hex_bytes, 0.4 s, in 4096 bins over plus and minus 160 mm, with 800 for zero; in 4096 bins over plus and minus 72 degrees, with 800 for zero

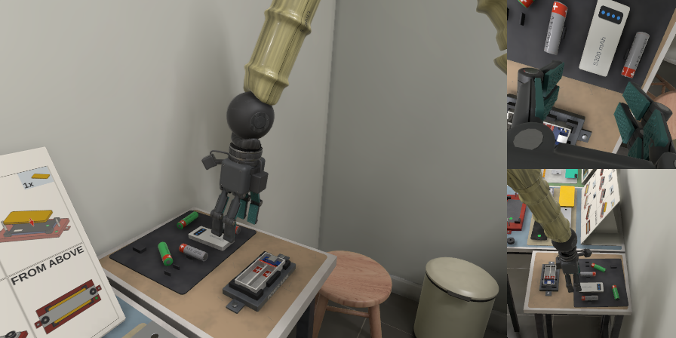R -39 320 576, -14 99 7, 52 2 86, 77. Camera 1186, 0 33 94, 100 1 0

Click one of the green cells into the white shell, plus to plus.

C3B8B68CC8158B07B250B
